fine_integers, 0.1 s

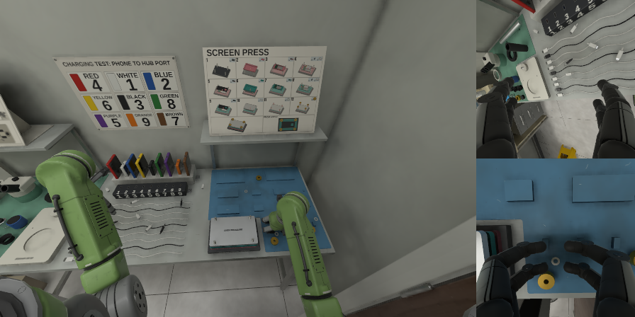R 466 -142 23, 24 2 -97, 10 -100 0, 23, tips 18 -20 130, 18 20 130, -18 20 131, -18 -20 131. L 417 505 223, 19 47 -86, -26 -82 -50, 126, tips 18 74 147, 18 -74 146, -18 -74 146, -18 74 147. Base. Camera 115 4 722, 74 3 -67, 4 -100 0
46599,-14159,2319,-31047,-1508,-3753,2343,1842,-1983,13028,1842,1960,13013,-1842,1956,13083,-1842,-1959,13087,41703,50464,22344,-25882,4109,-1655,12610,1842,7407,14656,1842,-7387,14640,-1842,-7427,14650,-1842,7398,14659,0,0,0

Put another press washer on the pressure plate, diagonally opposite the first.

46641,-14115,1615,-31053,-1393,-3852,2371,1842,-1989,13028,1842,2006,13021,-1842,1994,13013,-1842,-1956,13096,41700,50462,22347,-25881,4106,-1668,12610,1842,7401,14657,1842,-7365,14649,-1842,-7410,14652,-1842,7409,14653,-10,-1,2
